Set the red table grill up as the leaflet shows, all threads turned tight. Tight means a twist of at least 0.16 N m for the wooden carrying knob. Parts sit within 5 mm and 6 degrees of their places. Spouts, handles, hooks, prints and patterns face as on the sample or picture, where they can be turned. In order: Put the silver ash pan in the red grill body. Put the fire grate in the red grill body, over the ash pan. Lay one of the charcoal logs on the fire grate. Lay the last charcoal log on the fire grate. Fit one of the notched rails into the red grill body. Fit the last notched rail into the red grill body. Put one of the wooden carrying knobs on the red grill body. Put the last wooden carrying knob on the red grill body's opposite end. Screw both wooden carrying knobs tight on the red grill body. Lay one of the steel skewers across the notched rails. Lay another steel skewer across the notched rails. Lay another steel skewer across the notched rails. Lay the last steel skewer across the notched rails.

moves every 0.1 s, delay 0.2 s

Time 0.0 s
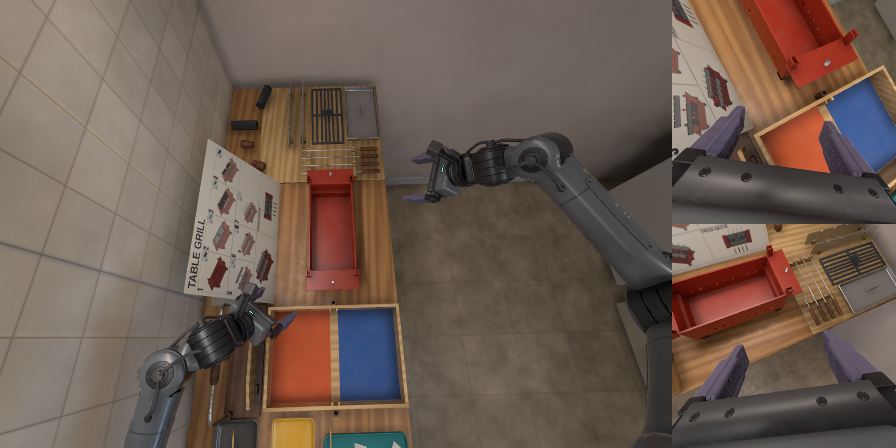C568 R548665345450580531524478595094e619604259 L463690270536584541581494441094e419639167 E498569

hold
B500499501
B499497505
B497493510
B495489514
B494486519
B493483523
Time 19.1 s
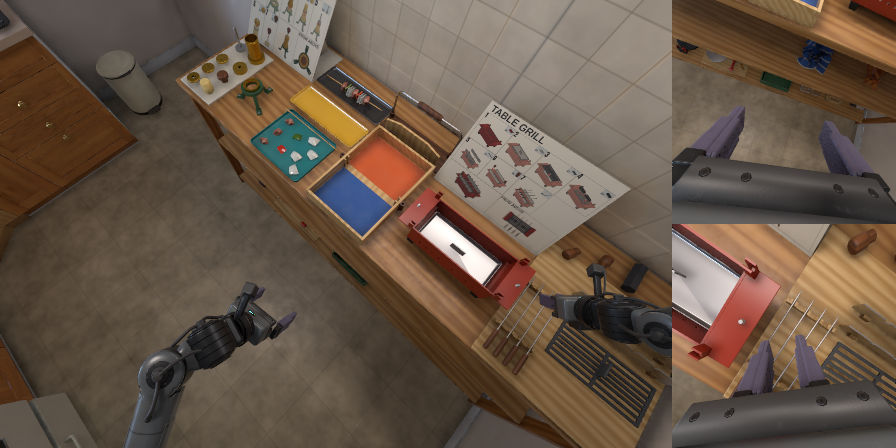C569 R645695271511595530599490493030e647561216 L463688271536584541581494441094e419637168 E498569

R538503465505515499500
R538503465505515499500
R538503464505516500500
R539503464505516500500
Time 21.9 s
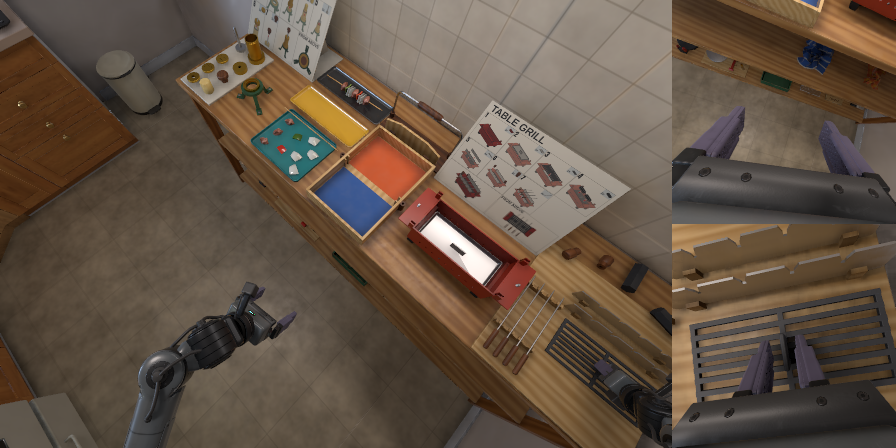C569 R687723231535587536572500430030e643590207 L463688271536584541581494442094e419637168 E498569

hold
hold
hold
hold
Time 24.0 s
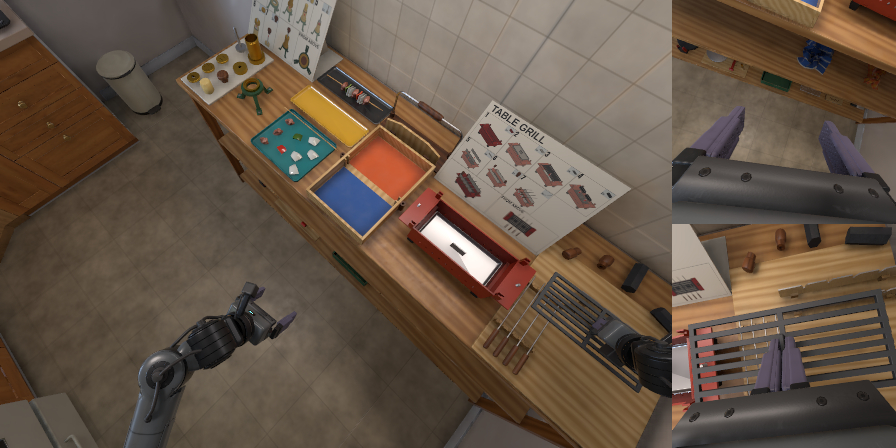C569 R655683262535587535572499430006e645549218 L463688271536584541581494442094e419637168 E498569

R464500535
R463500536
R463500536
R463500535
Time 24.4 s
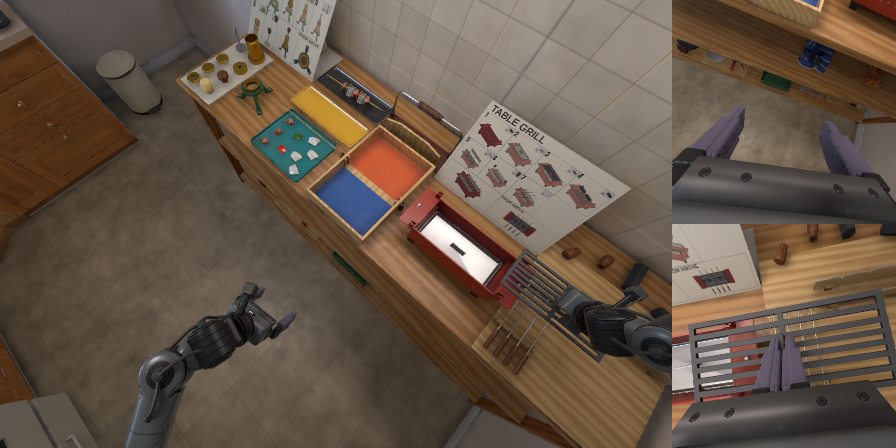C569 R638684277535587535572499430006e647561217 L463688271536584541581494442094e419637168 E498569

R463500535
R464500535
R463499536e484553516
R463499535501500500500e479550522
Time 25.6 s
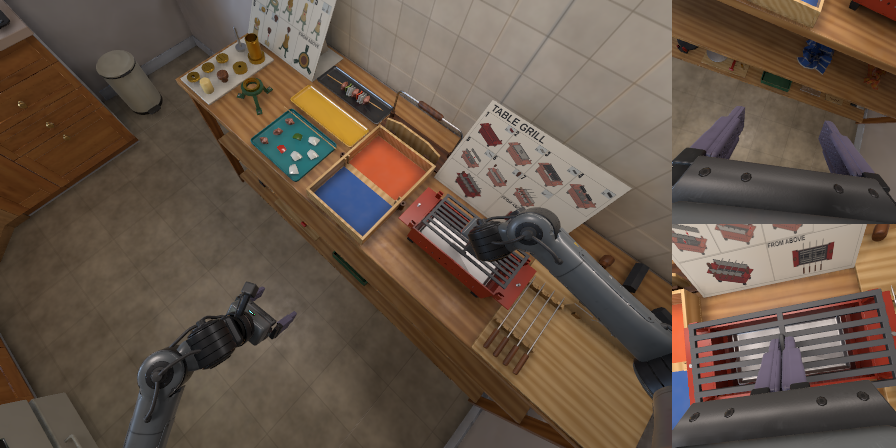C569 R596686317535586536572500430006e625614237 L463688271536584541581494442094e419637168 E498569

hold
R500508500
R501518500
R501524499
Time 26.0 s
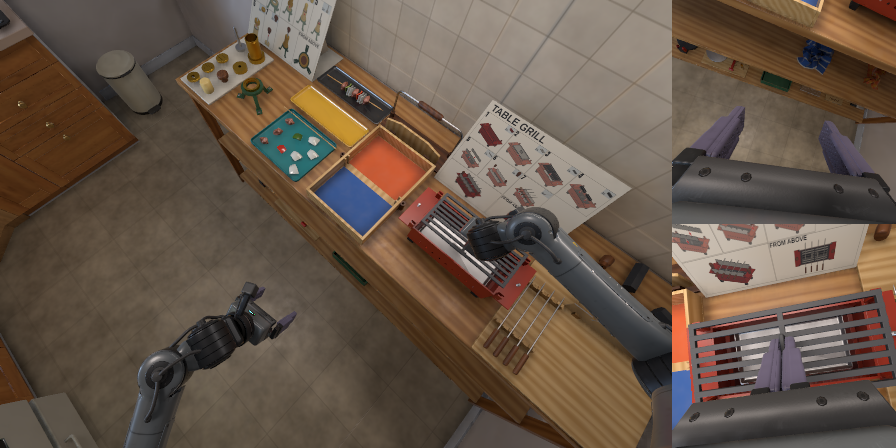C569 R596687317535586537572501430006e625613237 L463688271536584541581494442094e419637168 E498569

R500525500
R500526500
R500525500
R500519500
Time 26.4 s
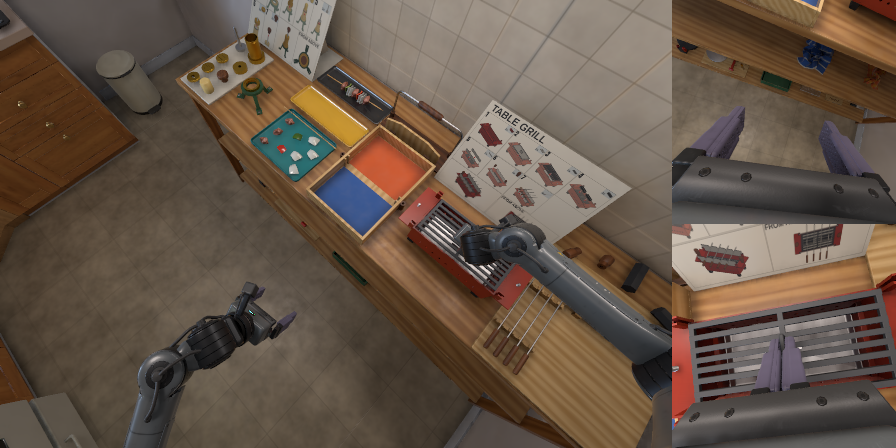C569 R597700317535586537572501430006e625614237 L463688271536584541581494442094e419637168 E498569

R500513500
R500510500
R501510500499500500520
R501505501
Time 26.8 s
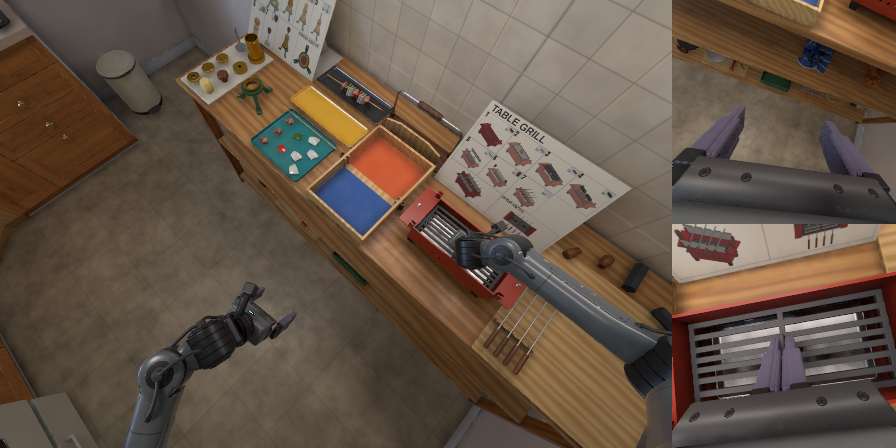C569 R597708317535586537572501430006e624615237 L463688271536584541581494442094e419637168 E498569

hold
hold
hold
hold
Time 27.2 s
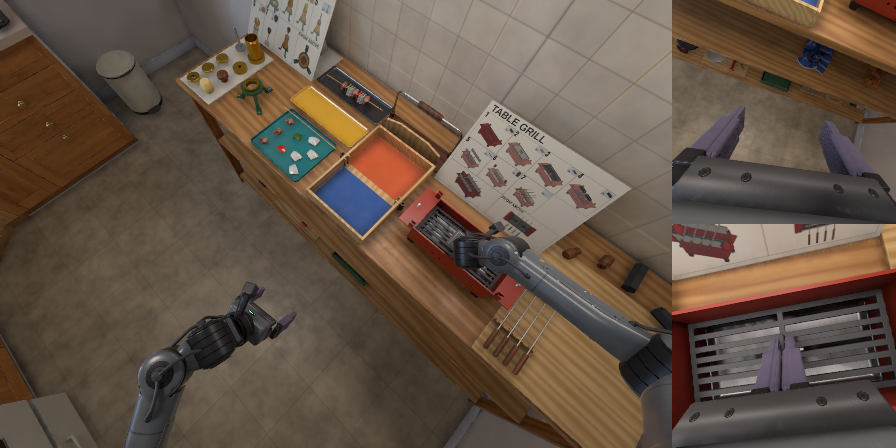C569 R597709317535587536572500430015e623616238 L463688271536584541581494442094e419637168 E498569

hold
hold
hold
R500487499
R500473499500500500534
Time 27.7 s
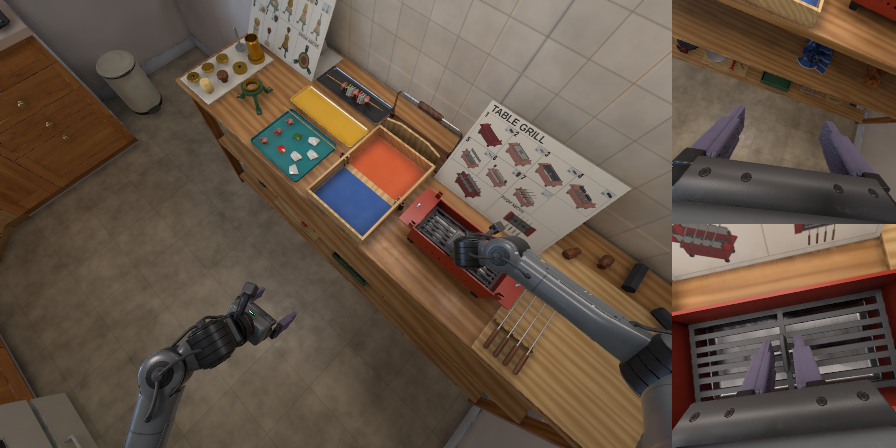C569 R597709317535587536572500430026e623616238 L463688271536584541581494442094e419637168 E498569

R501463501
R500459500
R500464500
R501475500
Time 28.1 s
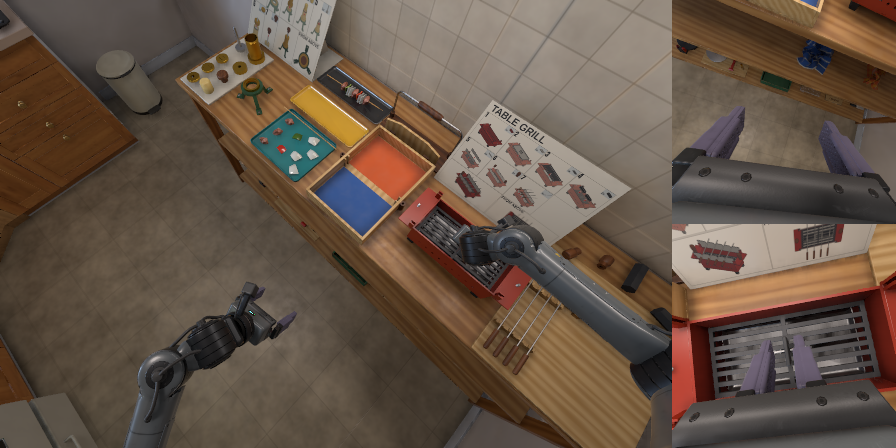C569 R597694317534587536572500431031e625614236 L463688271536584541581494442094e419637168 E498569

R500487500
hold
hold
hold
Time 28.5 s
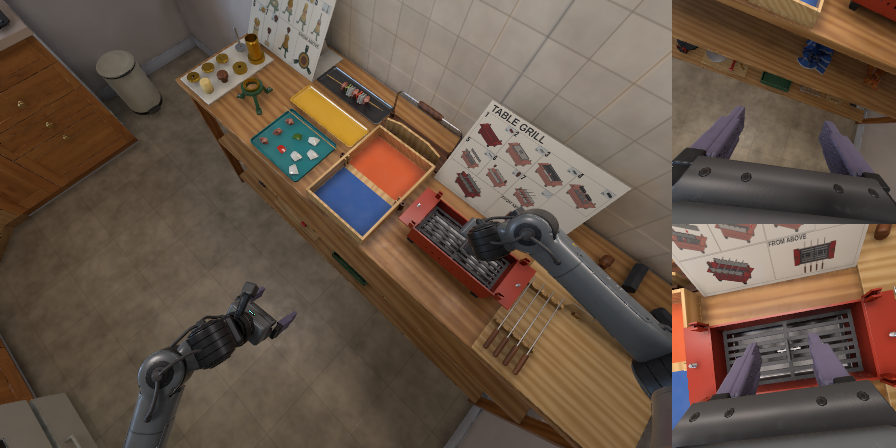C569 R597687317535587536572500430060e625614236 L463688271536584541581494442094e419637168 E498569

hold
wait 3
B502494504
B505483510
B509470517
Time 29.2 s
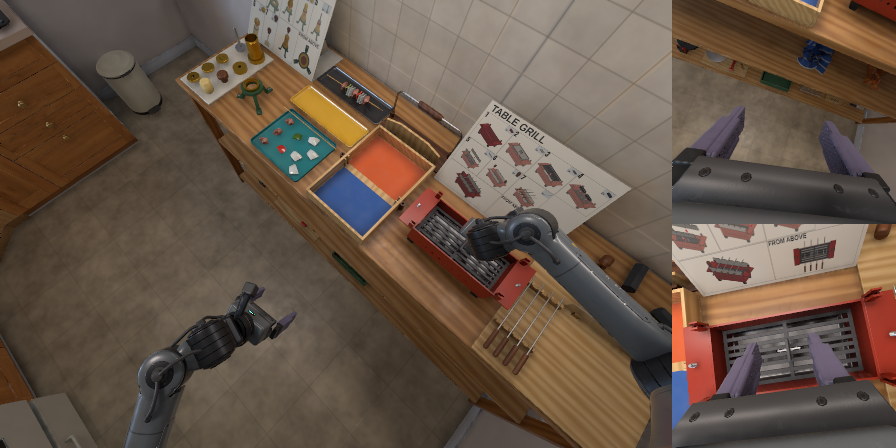C569 R597687318534587536572500431060e626614237 L463688271536584541581494442094e420637168 E498569

B512460522
B515451527
B518445531
B519442533
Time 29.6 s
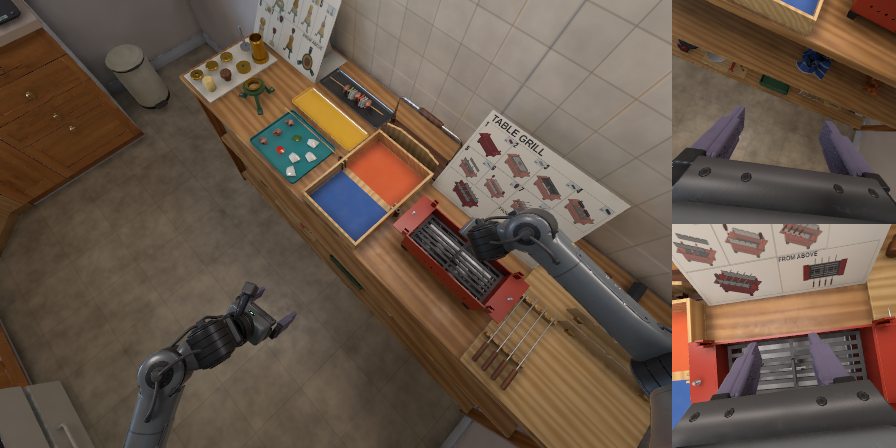C569 R605689318534587536573500432060e635616239 L472689270535584542582494443094e430638166 E498569

B519441534
B518443533
B517448531
B515454527
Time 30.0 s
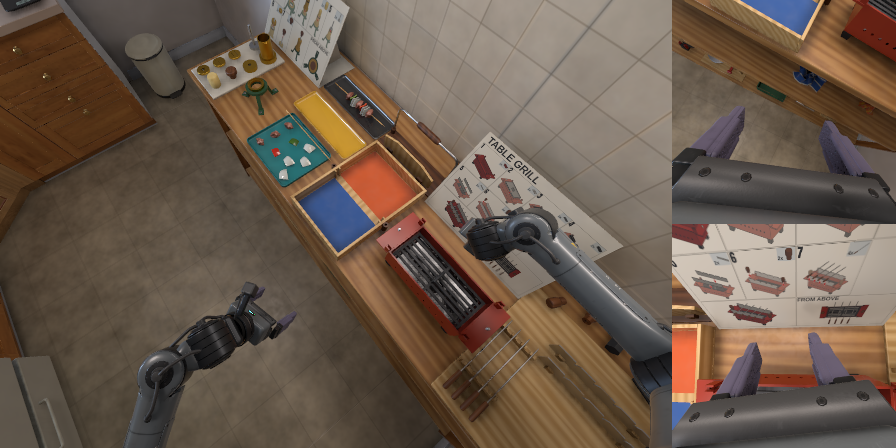C569 R598689320534587537573500432060e628616240 L466690271535584542582494443094e424639166 E498569

B512463521
B508473515
B504485509
hold
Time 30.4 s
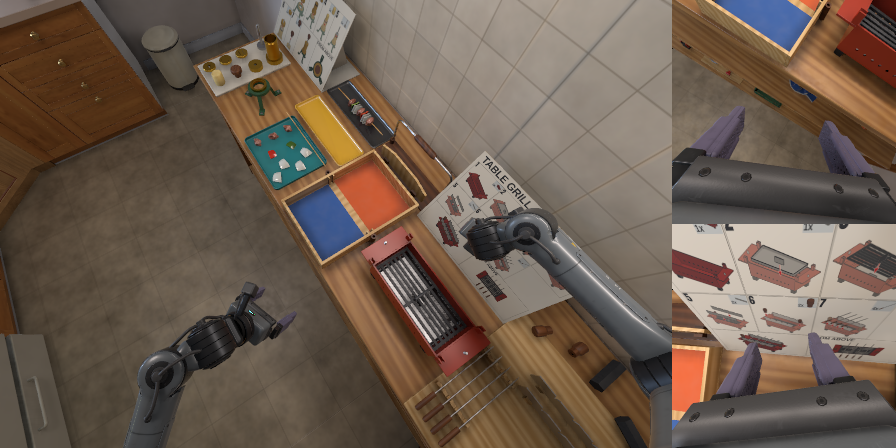C569 R598689316534587536572500431060e626616236 L464690269536584541581494442094e421639165 E498569

hold
hold
hold
hold
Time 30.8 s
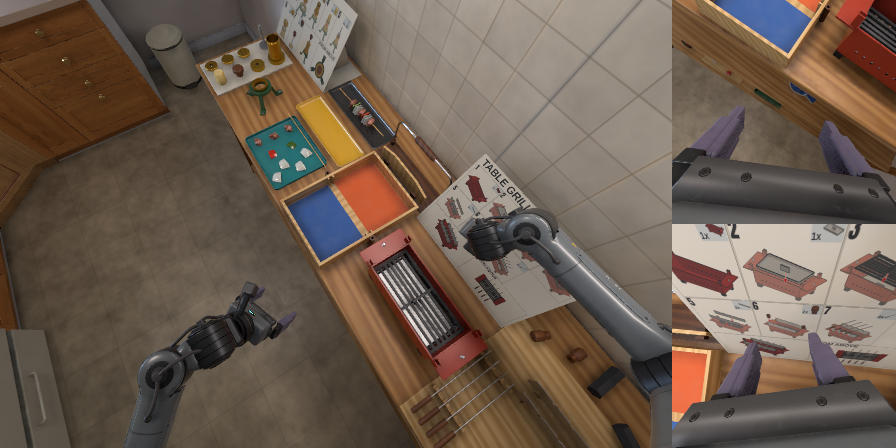C569 R597691314535587536572500430060e625618234 L463692268536584541581494442094e419641165 E498569

hold
R507502488500501500500
R515503474
R522505462500502500500
R525506457500503500500
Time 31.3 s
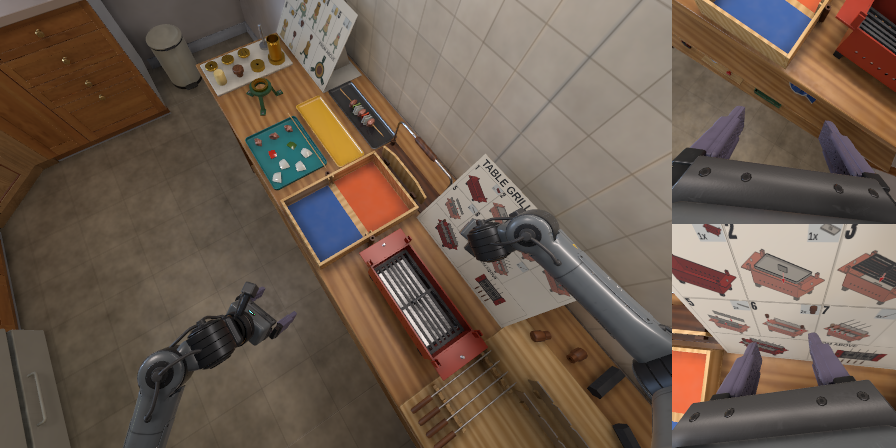C569 R599692311535587536571500430060e629615230 L463692269536584541581494442094e419641165 E498569

R525507455500503500500
R526506455500503500500
R526506454
R527506454500502500500
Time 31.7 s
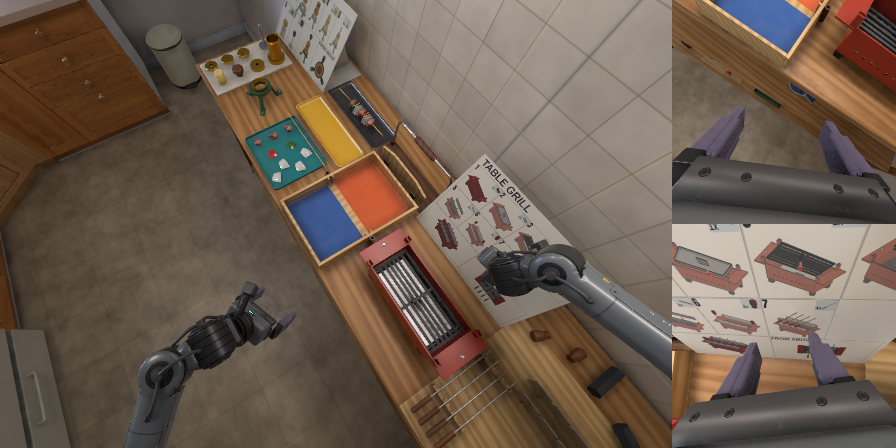C569 R610694292537587534568500427060e640601218 L463692268536584541581494442094e419641165 E498569

R528506455500503500500
R528506457500503501500
R531506459500503501500
R533506461500503500500
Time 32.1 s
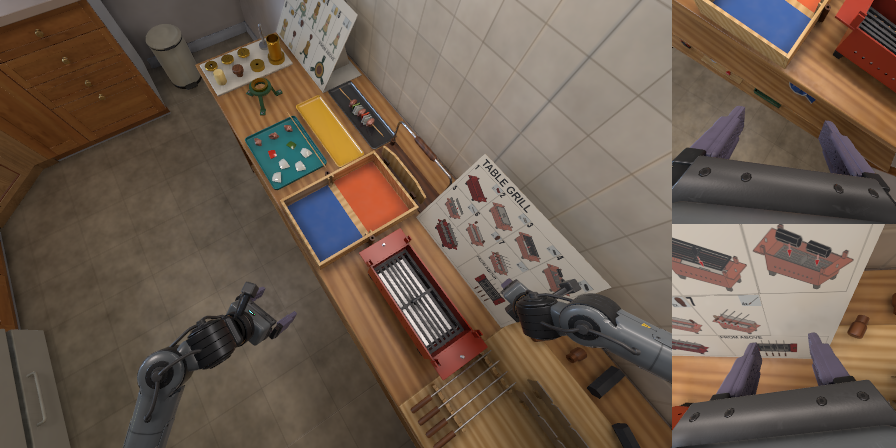C569 R622697271538587533565500424060e647581213 L463692269536584541581494442094e419641165 E498569

R536506462500503500500
R538506464500503500500
R541506467500503500500
R541507469500503500500
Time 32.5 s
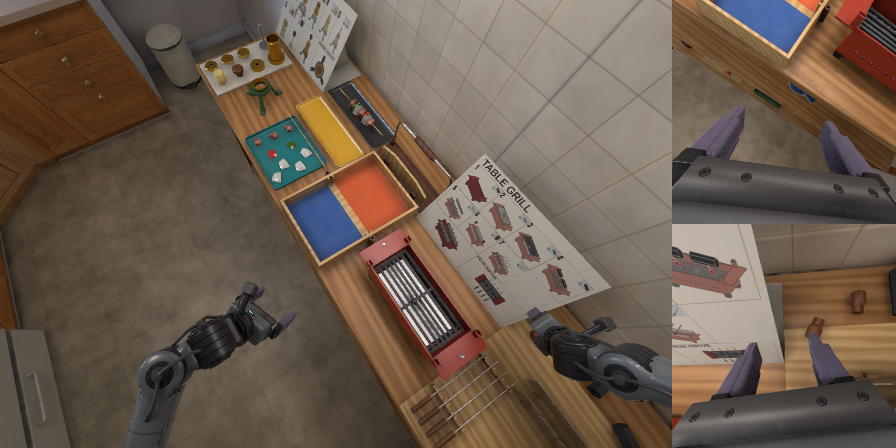C569 R638700254539587530562500421060e648569213 L463692268536584541581494442094e419641165 E498569

R543506471500503500500
R544506472500503500500
R545506473500503499500
R545506473500503499500
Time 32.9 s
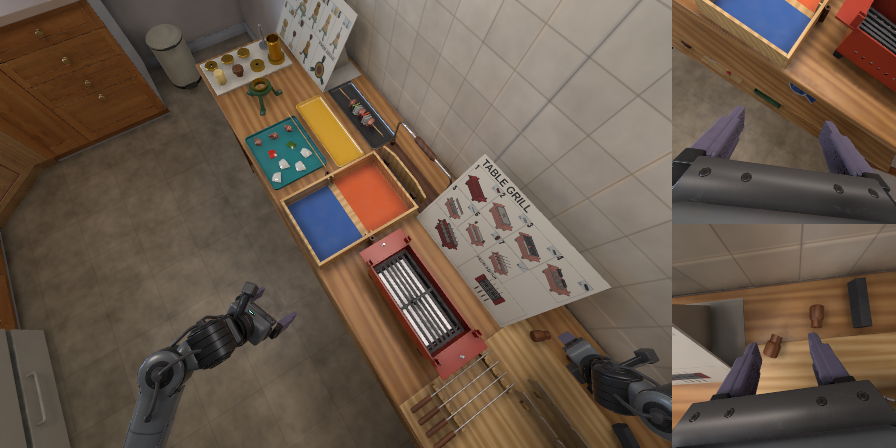C569 R657703240540587529558500419060e648566213 L463692268536584541581494442094e419641165 E498569

R545506473500503500500
R545507473500502500500
R540510476500502500500
R533514479500503500500
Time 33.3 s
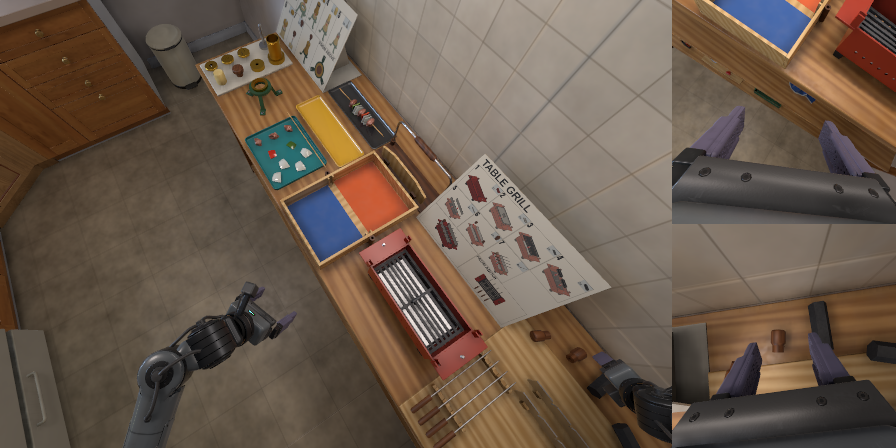C569 R677705228542587527555500416060e648569211 L463692268536584541581494442094e419641165 E498569

R521518488500503499500
R509520494
R502513499500501500500
R500504500
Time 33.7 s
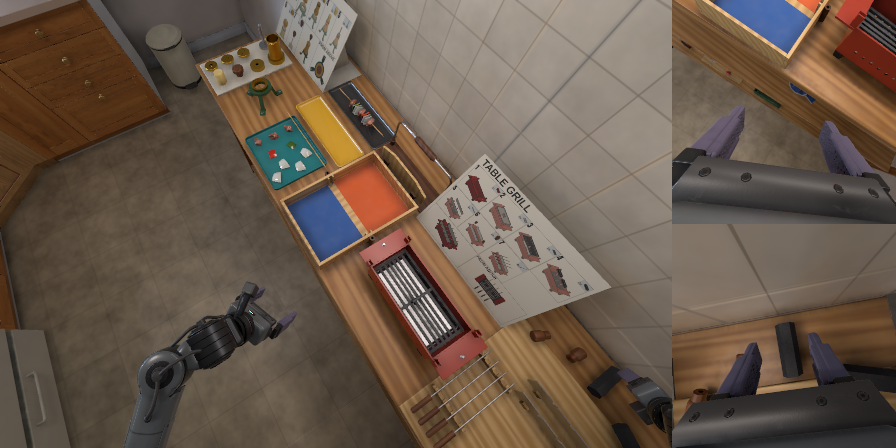C569 R690712220543587526552500414060e647578207 L463692268536584541581494442094e419641165 E498569

hold
hold
hold
hold
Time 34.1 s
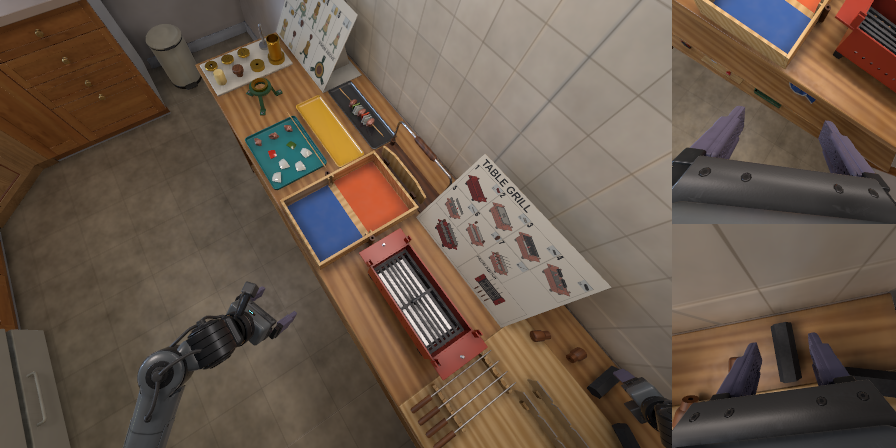C569 R690715220543587525551500414060e647579207 L463692268536584541581494442094e419641165 E498569

R499511501500499500500
R497522502500498499500
R496526501
R498525501500499500500
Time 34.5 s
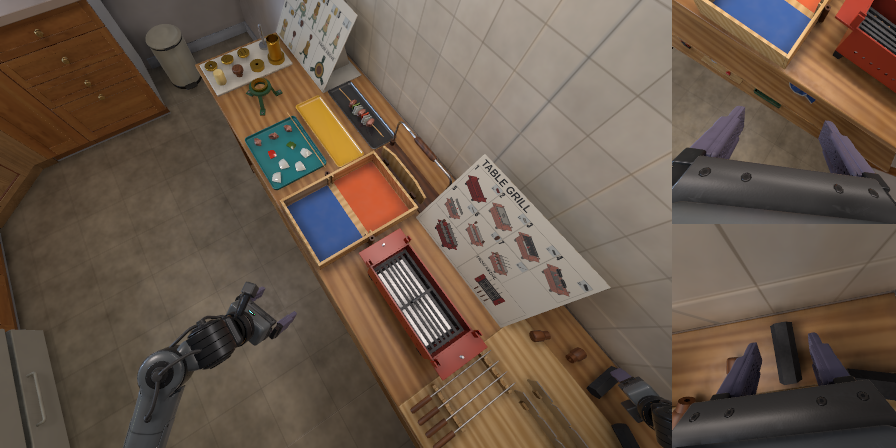C569 R689719221543587526552500415060e646584205 L463692268536584541581494442094e419641165 E498569

R500520500
R499515500
R500512500
R500511500500500500460
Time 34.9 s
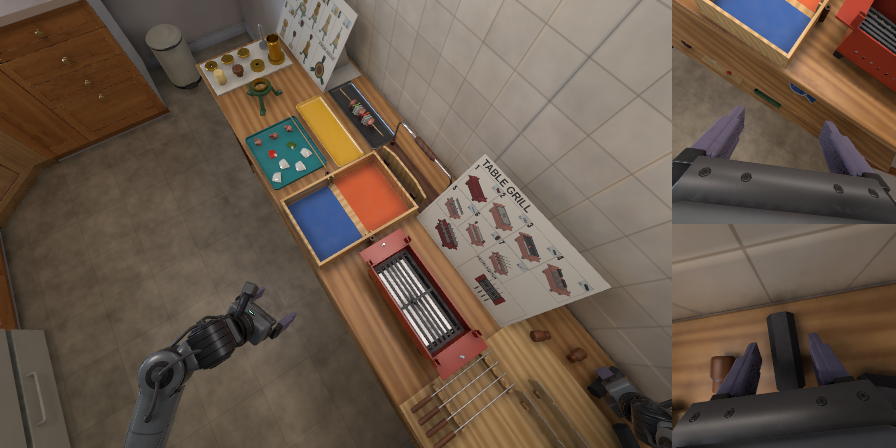C569 R689729221542587526553500415060e644594202 L463692268536584541581494442094e419641165 E498569

R500507500500500500460
R500503500500500500460
hold
R500500500
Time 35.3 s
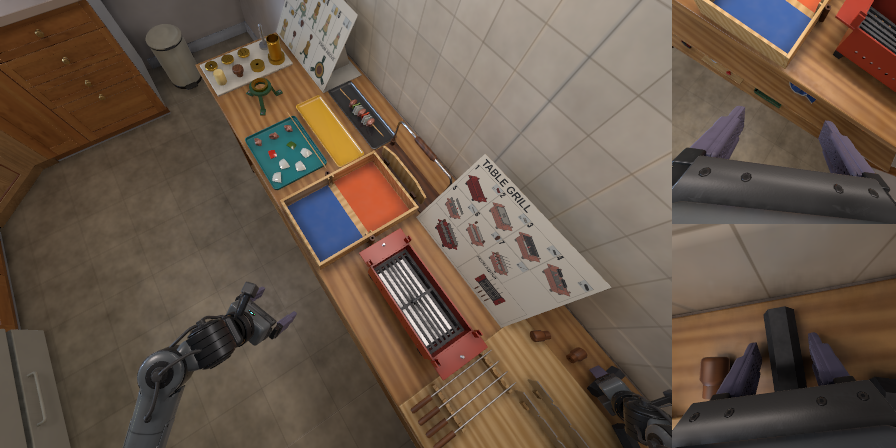C569 R689732221542587527553500415060e642598201 L463692269536584541581494442094e419641165 E498569

R500500500500500500460
R500500500500500500490
R500500500500500500490
R500500500500500500490
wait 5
R500487500500498500500
R500473500499496500500
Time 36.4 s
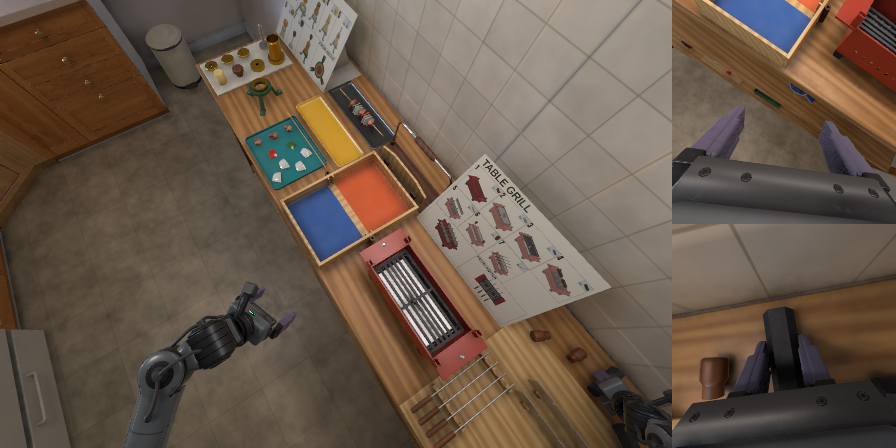C569 R689732221542587527553500415037e642598201 L463692268536584541581494442094e419641165 E498569

R501460501498492501500
R498453501497487502500
R493452502497485503500
R486456505497484503500
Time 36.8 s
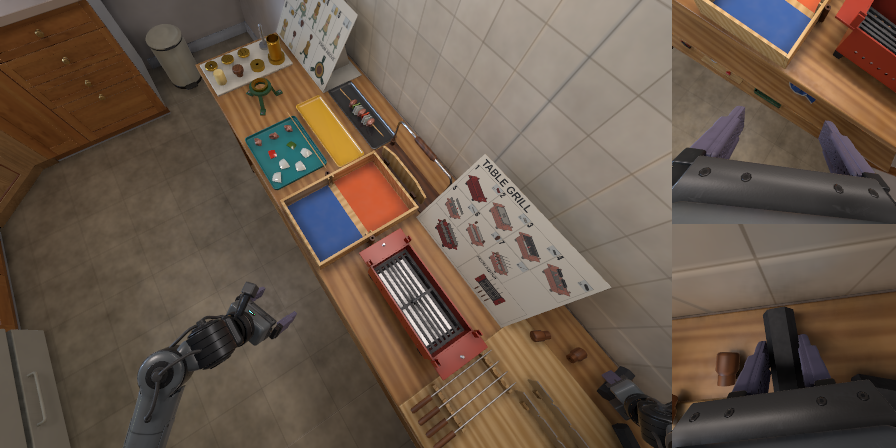C569 R688719221539588528561498421037e647580206 L463692269536584541581494442094e419641165 E498569

R474466509497483502500
R462476513498483502500
R455487515498484502500
R452494516498485502500
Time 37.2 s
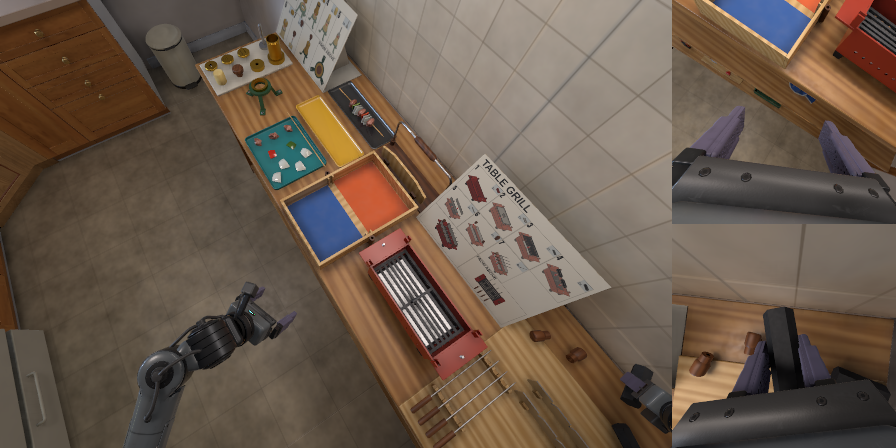C569 R680701224529590533579497438037e647563214 L463692269536584541581494442094e419641165 E498569

R451496517499486502500
R451496517500486502500
R451496517500485501500
R450497517500485501500
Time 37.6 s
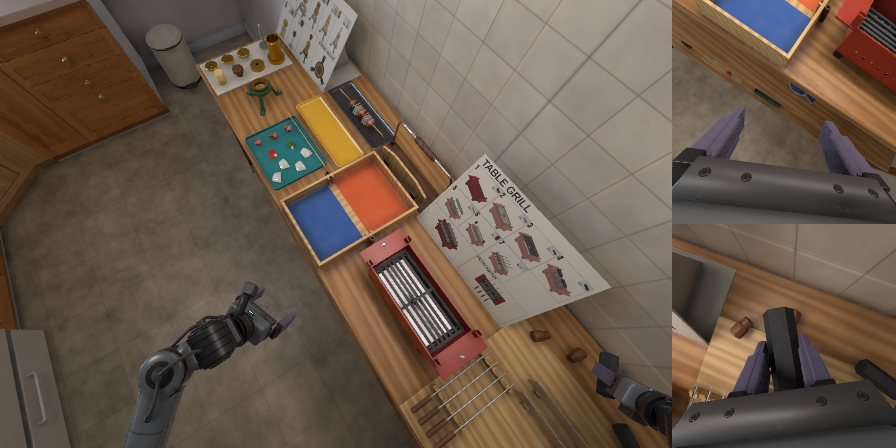C569 R658698231518592536591498458037e647559216 L463692268536584541581494442094e419641165 E498569

R451497517500486502500
R451496516500486502500
R451495516501486501500
R451496516502486501500
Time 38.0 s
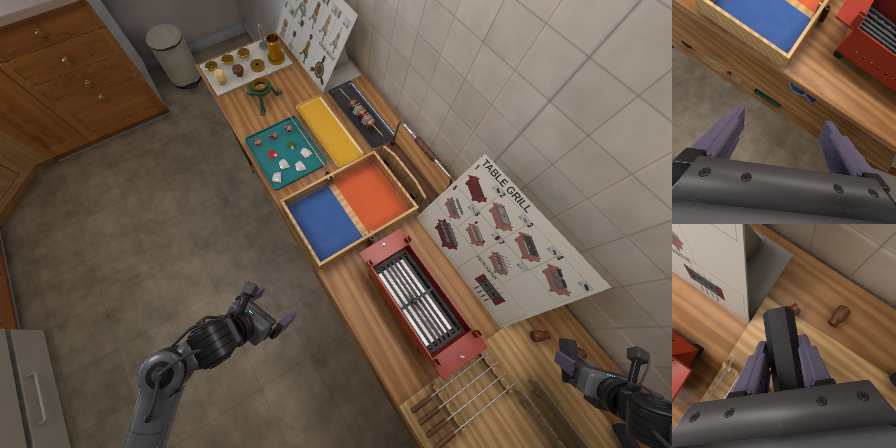C569 R636697238508592539598500479037e647559217 L463692268536584541581494442094e419641165 E498569

R451496516502486501500
R451496517502486501500
R451496516502486501500
R450496516502486500500
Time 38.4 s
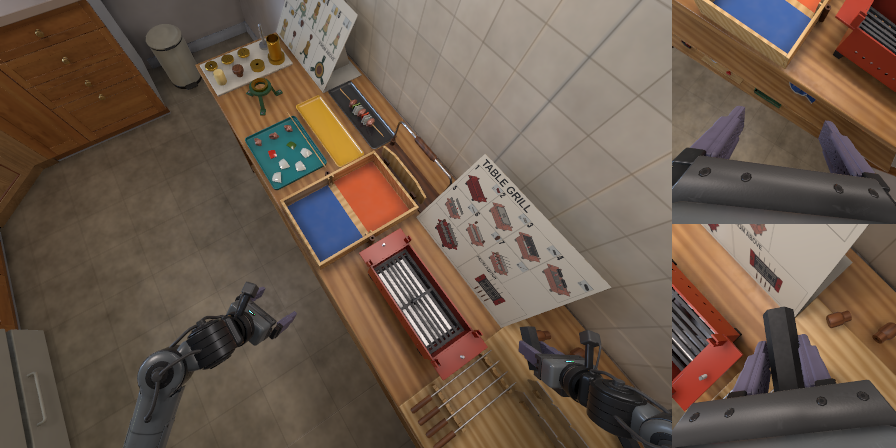C569 R614695246499591542600501501037e647563215 L463692268536584541581494442094e419641165 E498569

R450496516502485500500
R450495516502485501500
R451495516502486502500
R452497515502486501500
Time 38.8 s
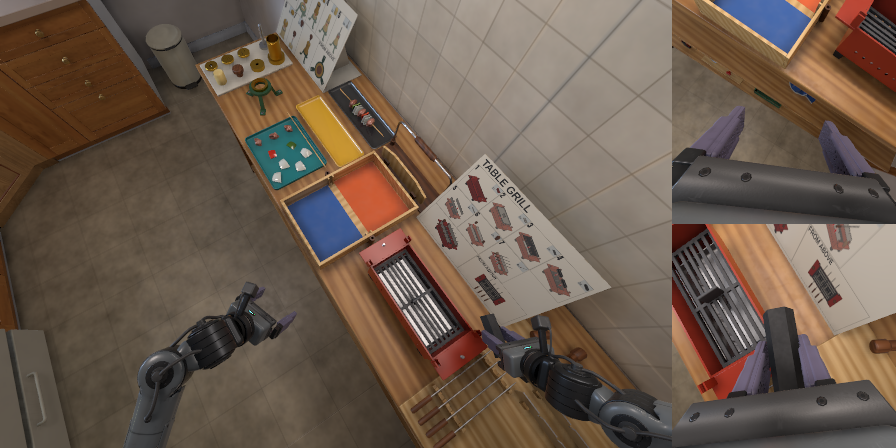C569 R591693253489590543597501524037e648572212 L463692268536584541581494442094e419641165 E498569

R458501514503487501500
R465506512503488501500
R478514507502489500500
R490518502502492500500
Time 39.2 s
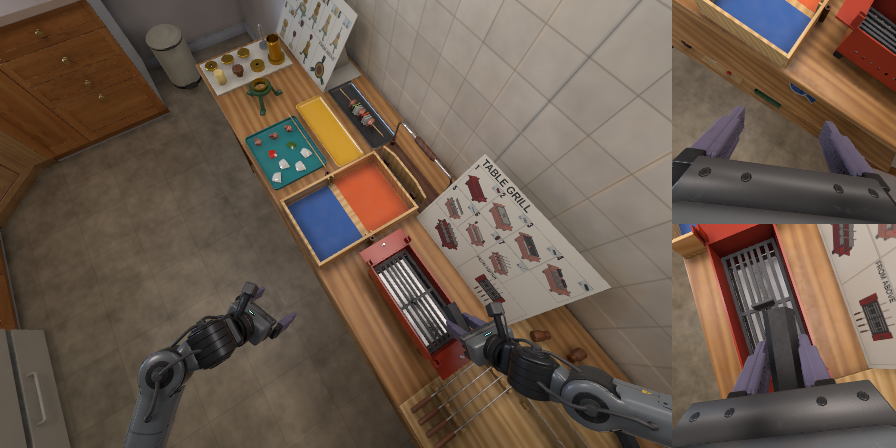C569 R571693259478588543590501544037e646587208 L463692269536584541581494442094e419641165 E498569

R498511500502496501500
R500503500
hold
hold
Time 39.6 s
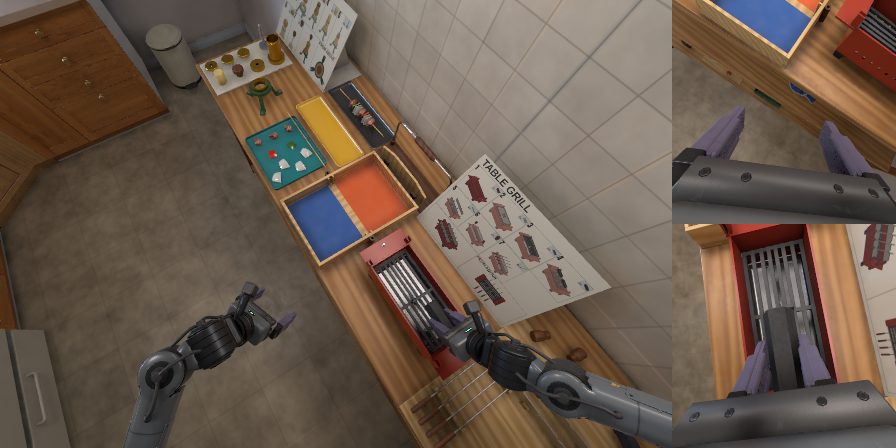C569 R567698261474586543585500552037e644593207 L463692268536584541581494442094e419641165 E498569

R500509500
R500519500
R499524500
R500525500
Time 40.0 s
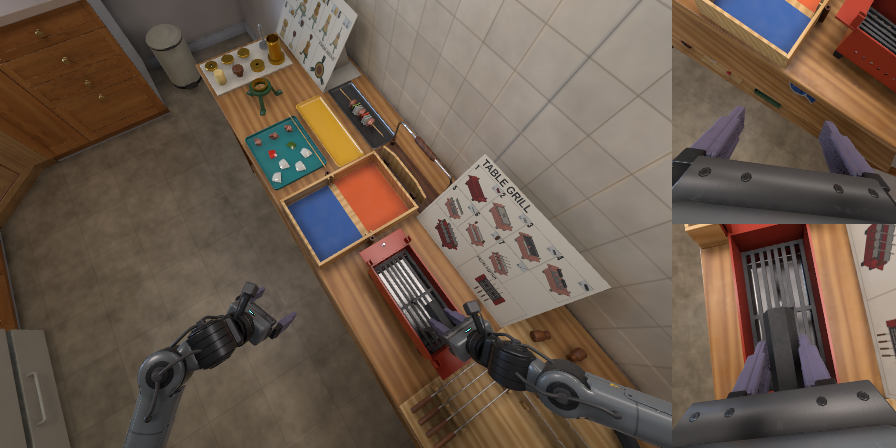C569 R567701261474586543585500552037e643596206 L463692269536584541581494442094e419641165 E498569

R501521500
R500515499
R501511500
R500509500500500499515
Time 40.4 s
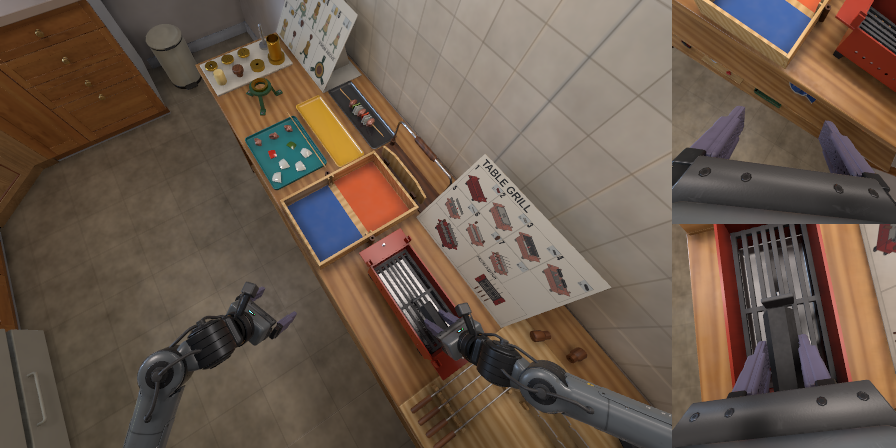C569 R567711261474586543585500552037e640604204 L463692268536584541581494442094e419641165 E498569

R500505500
hold
R501500500
hold
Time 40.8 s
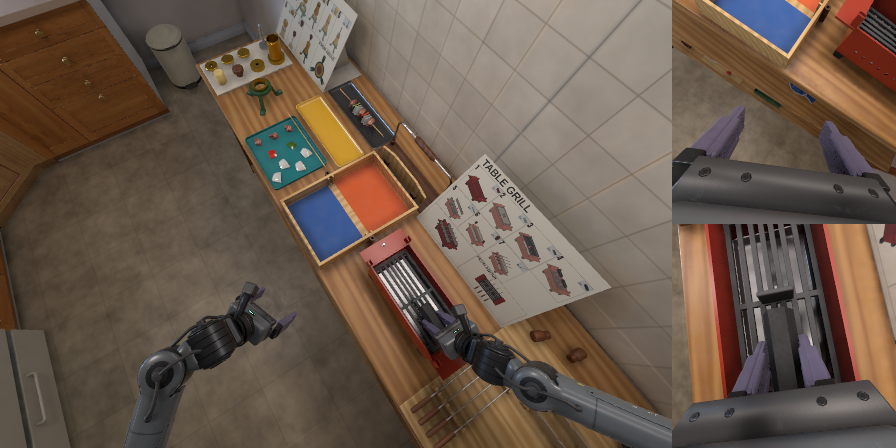C569 R567714261474587543585499552038e639606203 L463692268536584541581494442094e419641165 E498569

hold
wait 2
E493500
E472500
E442500
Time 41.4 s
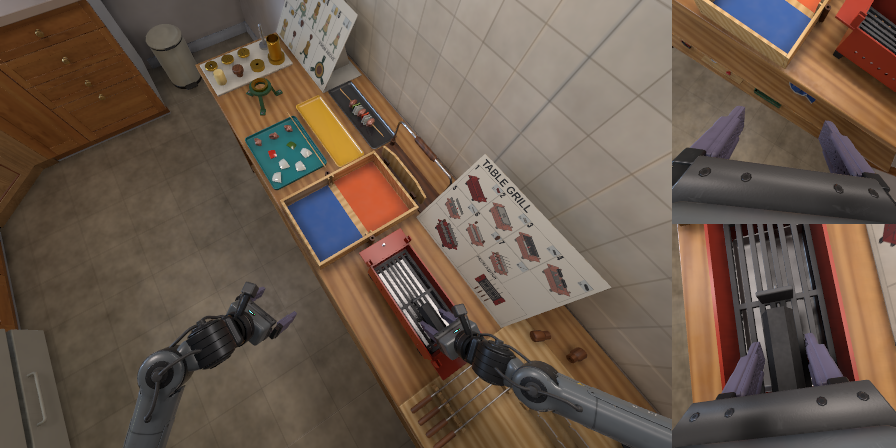C569 R567714261474587543585499552052e639606203 L463692268536584541581494442094e419641165 E498569

E409500
E381500
E363500
E356500
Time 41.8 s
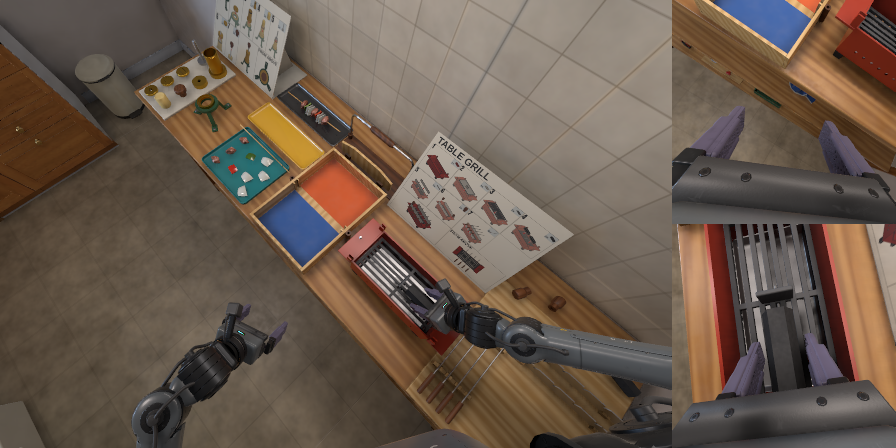C568 R561708279466587536572499569052e643599239 L458685265526584548592494460094e437634154 E479569

E361500
E377500
E404500
E439500
